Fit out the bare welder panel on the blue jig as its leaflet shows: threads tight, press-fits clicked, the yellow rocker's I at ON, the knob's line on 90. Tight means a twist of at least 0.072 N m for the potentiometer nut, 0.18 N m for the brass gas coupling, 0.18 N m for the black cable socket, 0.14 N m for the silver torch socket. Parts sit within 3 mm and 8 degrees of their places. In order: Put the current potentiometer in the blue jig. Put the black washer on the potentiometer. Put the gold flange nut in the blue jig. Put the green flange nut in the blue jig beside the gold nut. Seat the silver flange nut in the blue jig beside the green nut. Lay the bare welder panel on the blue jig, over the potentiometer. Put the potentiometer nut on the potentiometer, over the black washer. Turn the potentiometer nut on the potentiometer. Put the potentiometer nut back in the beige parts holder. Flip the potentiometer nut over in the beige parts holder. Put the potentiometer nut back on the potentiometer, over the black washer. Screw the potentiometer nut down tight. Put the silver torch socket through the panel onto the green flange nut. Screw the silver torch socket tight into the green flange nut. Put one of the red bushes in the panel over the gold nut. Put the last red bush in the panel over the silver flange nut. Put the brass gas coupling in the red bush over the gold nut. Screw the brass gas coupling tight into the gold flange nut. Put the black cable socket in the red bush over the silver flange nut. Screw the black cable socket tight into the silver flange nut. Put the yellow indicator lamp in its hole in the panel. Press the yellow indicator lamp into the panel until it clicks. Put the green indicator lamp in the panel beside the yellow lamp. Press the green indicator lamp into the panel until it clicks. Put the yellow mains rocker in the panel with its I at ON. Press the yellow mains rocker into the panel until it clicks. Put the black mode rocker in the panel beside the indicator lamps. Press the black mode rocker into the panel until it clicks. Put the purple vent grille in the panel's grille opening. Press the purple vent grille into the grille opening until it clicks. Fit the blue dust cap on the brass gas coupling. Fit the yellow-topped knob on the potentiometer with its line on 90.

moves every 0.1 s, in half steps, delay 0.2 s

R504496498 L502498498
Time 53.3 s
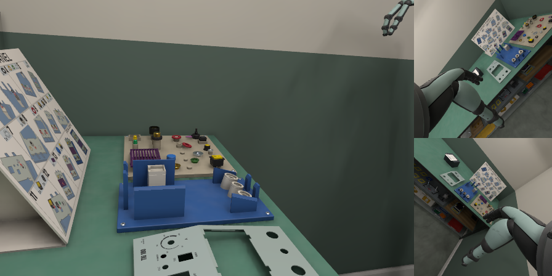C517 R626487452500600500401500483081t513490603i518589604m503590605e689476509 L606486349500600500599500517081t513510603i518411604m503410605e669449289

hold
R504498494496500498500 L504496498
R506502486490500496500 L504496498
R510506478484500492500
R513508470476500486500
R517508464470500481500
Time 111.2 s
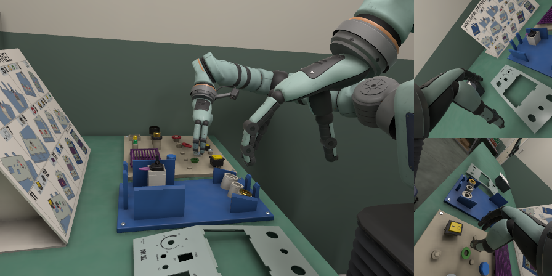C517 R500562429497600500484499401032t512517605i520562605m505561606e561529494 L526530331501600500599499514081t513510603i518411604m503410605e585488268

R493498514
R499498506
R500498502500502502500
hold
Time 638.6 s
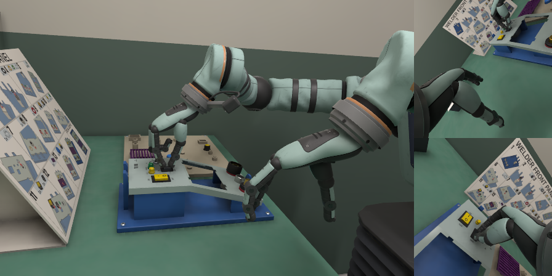C517 R486556383500600500402500479000t513532605i514547605m506537562e536531455 L530549333499600500600501498081t513510603i517412605m503412605e582498263

R502514500
R502514500
Rt499501499i499500501
hold
Rt500501499
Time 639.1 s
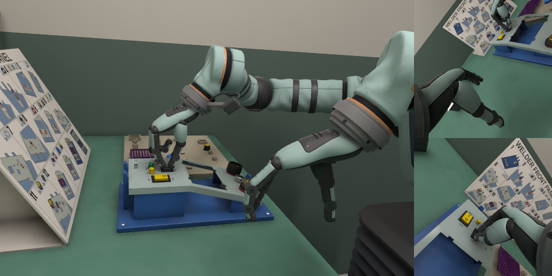C517 R486556383500600500402500479000t513532605i514547605m506537562e537531455 L530549333499600500600501498081t513510603i517412605m503412605e582498263

R502510502
R502506502
R502500502i499502500
R504492501
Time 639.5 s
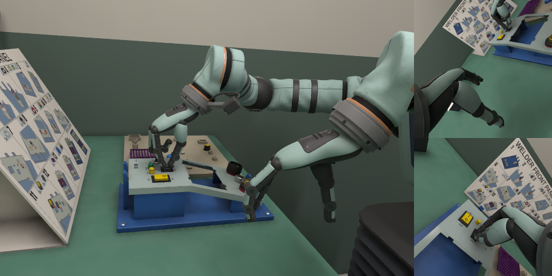C517 R486556383500600500402500479000t512532604i514546606m506537562e537531455 L530550333500600500600500498081t513510603i517412605m503412605e582498263

R504482501t500500501
R502472502
R504478501i500499500
Ri500499500
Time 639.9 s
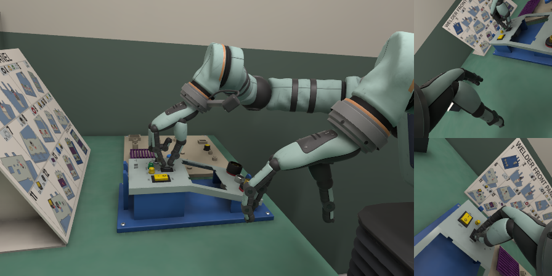C517 R486555383501600500402501479000t513532604i513547606m506537562e536530455 L529550333500600500600500498081t513510603i517412605m503412605e582498263

hold
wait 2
R502496500
Rt500497501i500505501m500500502
Rt500485502i500517502m499502515
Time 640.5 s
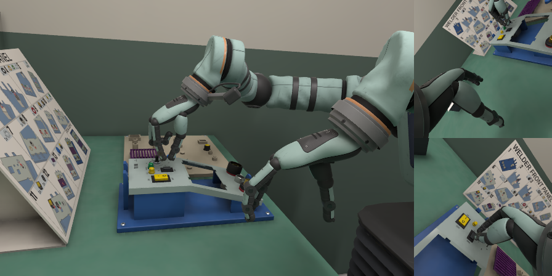C517 R486552383501600500402501479000t512532605i513547606m506537562e536529455 L529549333500600500600500498081t513510603i517412605m503412605e582498263

R502498502t500471501i502531501m498514532
Rt500463498i506536498m499540539
Rt500469497i506527497m501550528
Ri505515497
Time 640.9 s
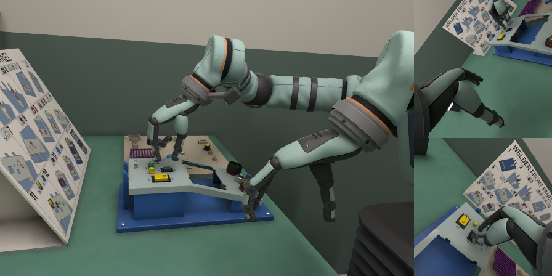C517 R486552383501600500402501479017t512520607i513562608m505538578e536529455 L529549333500600500600500498081t513510603i517412605m503412605e582498263

Rm502521501
hold
hold
R493500526m500501500
